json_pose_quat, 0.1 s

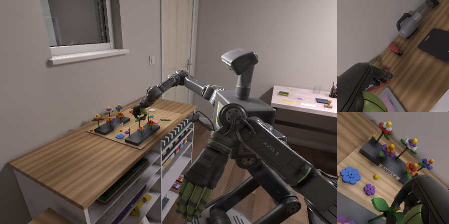R 511 -293 105, 2 -3 -100, 81 -58 4, 3, tips 18 33 106, 18 58 108, 6 45 64, -10 43 58, -22 41 52. L 336 455 236, 0 0 -100, -77 -64 0, 96, tips 15 12 123, 21 -106 124, 4 -106 125, -13 -107 122, -28 -104 102. Base. Camera 449 826 637, -10 -91 -40, -99 10 1
{"right": {"position": [0.511, -0.293, 0.105], "rotation": [0.019, 0.889, 0.457, 0.003], "gripper": 0.003, "thumb": [0.018, 0.033, 0.106], "index": [0.018, 0.058, 0.108], "middle": [0.006, 0.045, 0.064], "ring": [-0.010, 0.043, 0.058], "little": [-0.022, 0.041, 0.052]}, "left": {"position": [0.336, 0.455, 0.236], "rotation": [0.001, -0.906, 0.424, 0.000], "gripper": 0.096, "thumb": [0.015, 0.012, 0.123], "index": [0.021, -0.106, 0.124], "middle": [0.004, -0.106, 0.125], "ring": [-0.013, -0.107, 0.122], "little": [-0.028, -0.104, 0.102]}, "base": [0.000, 0.000, 0.000]}

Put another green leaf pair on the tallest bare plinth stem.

{"right": {"position": [0.511, -0.293, 0.099], "gripper": 0.000, "thumb": [0.019, 0.037, 0.105], "index": [0.019, 0.055, 0.107], "ring": [-0.010, 0.043, 0.057], "little": [-0.022, 0.042, 0.052]}}
